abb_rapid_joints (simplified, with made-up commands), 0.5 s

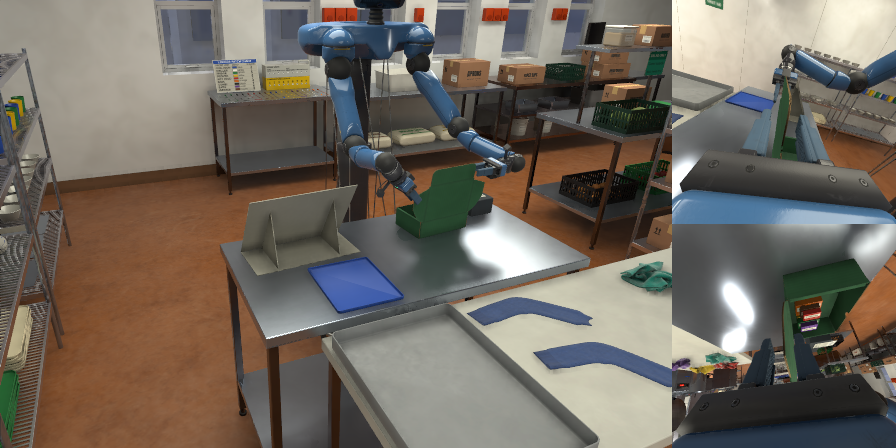R joints 11 34 69 43 -107 -88, 619 -172 198, -1 67 -75, -100 2 3, 30. L joints 13 41 40 88 -104 85, 631 119 270, -2 -100 0, -100 2 9, 36. Torso joints 828. Base. Camera 2038 -1325 927, -79 45 -42, 49 87 2
T_ROB_R: MoveAbsJ [10.9,33.8,68.9,43.0,-107.1,-87.9], v10, fine, tool0;
T_ROB_R: g_MoveTo 29.7;
T_ROB_L: MoveAbsJ [12.9,40.5,39.7,87.5,-104.0,84.8], v10, fine, tool0;
T_ROB_L: g_MoveTo 36.3;
Set_torso [828.5];
Set_base [0.0,0.0,0.0];

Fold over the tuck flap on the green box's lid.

T_ROB_R: MoveAbsJ [10.4,33.9,67.7,42.8,-106.5,-87.8], v20, fine, tool0;
T_ROB_L: MoveAbsJ [12.2,40.3,39.9,87.7,-103.3,84.9], v20, fine, tool0;
